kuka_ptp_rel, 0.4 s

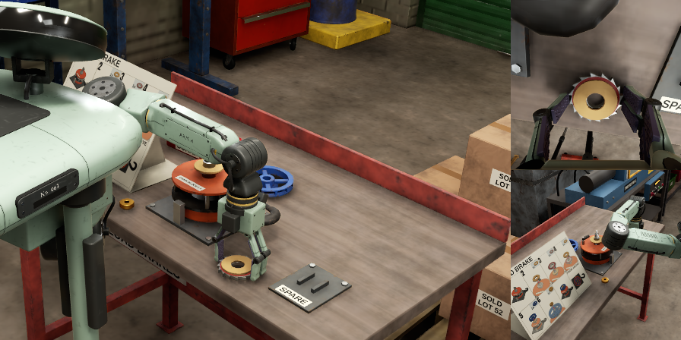R joints -36 106 79 133 -109 -87 84, 510 -187 17, 0 0 -100, -2 -100 0, 86. Torso joints 608. Base. Camera -751 -965 1009, 76 45 -46, 53 -84 5

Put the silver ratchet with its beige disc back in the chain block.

PTP_REL {A1 -2.44, A2 3.53, A3 -9.70, A4 -5.45, A5 -8.83, A6 -6.63, A7 4.34}
GRIP(76.3)
SET_torso({t1 -1.1})
